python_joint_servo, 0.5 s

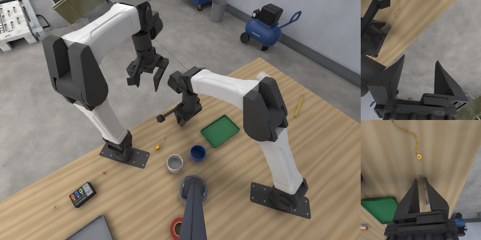R joints 60 44 68 67 90 91, 255 120 14, 1 2 -100, 52 85 3, 20. L joints 7 1 92 86 89 4, 288 265 171, 1 -3 -100, 5 100 -3, 75. Camera -94 19 631, 51 15 -85, 28 -96 0
right.servo_j([1.041, 0.774, 1.180, 1.162, 1.572, 1.591])
right.gripper.move(0.020)
left.servo_j([0.120, 0.014, 1.609, 1.507, 1.546, 0.071])
left.gripper.move(0.075)

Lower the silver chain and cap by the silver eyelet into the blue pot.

right.servo_j([1.042, 0.778, 1.180, 1.173, 1.571, 1.589])
right.gripper.move(0.000)
